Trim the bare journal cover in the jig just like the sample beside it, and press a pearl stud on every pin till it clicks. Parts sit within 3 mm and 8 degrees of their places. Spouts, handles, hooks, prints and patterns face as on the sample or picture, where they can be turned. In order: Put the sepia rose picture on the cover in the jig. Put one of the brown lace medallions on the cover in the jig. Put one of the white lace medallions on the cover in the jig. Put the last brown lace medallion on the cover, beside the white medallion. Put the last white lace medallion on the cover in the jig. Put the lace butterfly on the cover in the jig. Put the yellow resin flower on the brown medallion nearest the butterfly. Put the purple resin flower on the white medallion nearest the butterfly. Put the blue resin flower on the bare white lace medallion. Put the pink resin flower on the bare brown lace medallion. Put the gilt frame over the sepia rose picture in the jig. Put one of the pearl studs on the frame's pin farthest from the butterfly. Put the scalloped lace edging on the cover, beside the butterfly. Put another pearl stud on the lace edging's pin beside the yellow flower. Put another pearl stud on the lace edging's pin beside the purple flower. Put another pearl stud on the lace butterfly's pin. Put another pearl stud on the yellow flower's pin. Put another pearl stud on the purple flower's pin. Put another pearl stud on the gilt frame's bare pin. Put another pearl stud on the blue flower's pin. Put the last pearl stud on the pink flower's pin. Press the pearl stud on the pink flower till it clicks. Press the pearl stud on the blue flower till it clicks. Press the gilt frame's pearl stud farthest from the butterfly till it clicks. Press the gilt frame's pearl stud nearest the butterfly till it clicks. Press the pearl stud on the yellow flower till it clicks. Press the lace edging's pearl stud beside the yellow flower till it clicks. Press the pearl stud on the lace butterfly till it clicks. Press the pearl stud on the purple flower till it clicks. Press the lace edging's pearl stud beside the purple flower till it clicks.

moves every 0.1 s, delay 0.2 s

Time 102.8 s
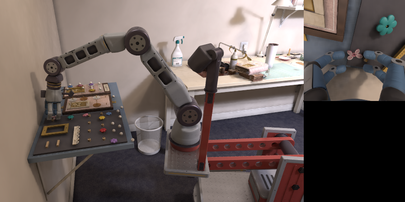C527 R383641483481597489549500413040t519472631i518528631m482528630r482472630e486553495

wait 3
R500501500t500505500i500497500m500497500r500503500
Rt500509500i500493500m500493500r500507500
R500501500t500511500i500490500m500490500r500510500
Rt500509500i500488500m500489500r500511500
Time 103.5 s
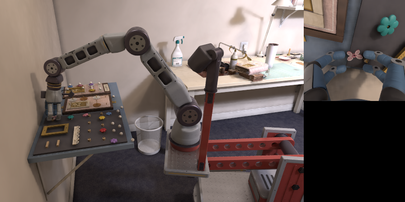C527 R383641483481597489549500413037t519474631i518527630m482527630r482473630e486553495

Rt500506500i500490500m500490500r500510500
Rt500496498i500498498m500500499r500500499
Rt500497497i500495496m500500498r500500498
hold
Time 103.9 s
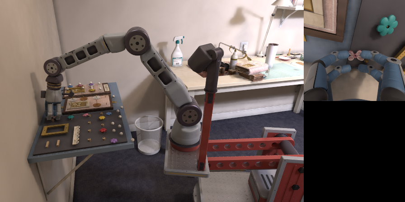C527 R383641483481597489549500413023t519482632i518521632m482515630r482485630e486553495

Rt500505499i500494499m500496499r500504499
hold
hold
R500500500
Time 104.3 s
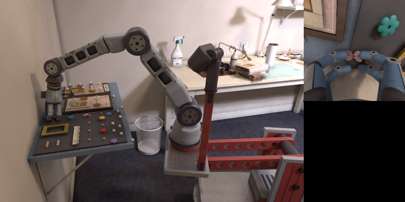C527 R383641483481597489549500413023t519479630i518517629m482515628r482485628e486553495

R500496500
R500490500
R500480500
R503475503500501500500
